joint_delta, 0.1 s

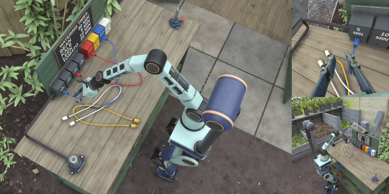R joints 3 45 16 96 56 10 -83, 698 184 125, 52 38 -76, 57 -82 -2, 31. Torso joints 389. Base. Camera 65 707 1777, 15 -40 -90, -89 -46 6

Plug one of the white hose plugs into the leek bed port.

R591568645493486474357500 B500500500
